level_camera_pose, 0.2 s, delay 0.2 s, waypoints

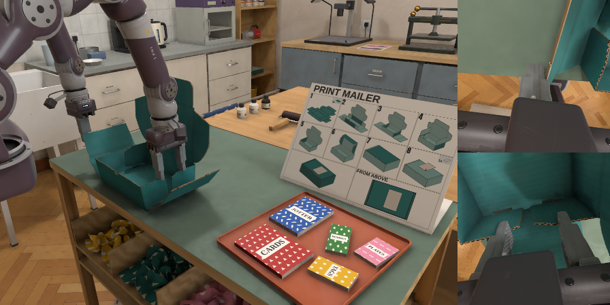R -163 438 867, 2 100 2, 73 -3 68, 58. L -457 420 1068, 7 100 -6, 70 -9 -71, 0. Base. Camera 524, -1 41 91, 100 2 0
R459610467502600502573497568058 L386605517507600494570491429000 B500500500

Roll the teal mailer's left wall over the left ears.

R459611467501600502572498569059 L396596507501600500570499429000
